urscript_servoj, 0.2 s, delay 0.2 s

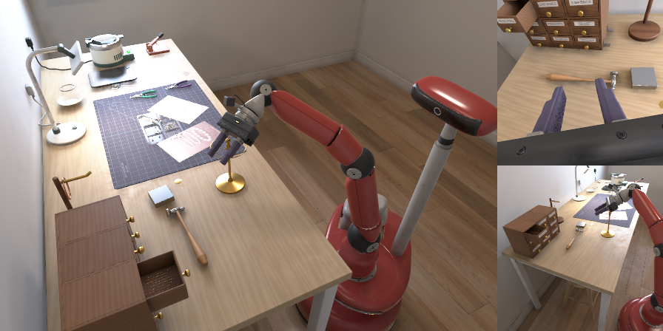R joints 49 10 -44 57 59 85 -57, 286 -455 199, 78 -33 -53, -38 -93 1, 40. Torso joints 90. Camera 970 -105 822, -71 -27 -65, -35 94 -1
servoj([0.8467, 0.1741, -0.7729, 0.9915, 1.0279, 1.4910, -0.9897])
rq_move(162)
set_torso([0.090])

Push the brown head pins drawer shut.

servoj([0.5057, -0.0502, -0.6052, 1.3332, 0.6702, 0.8716, -0.7427])
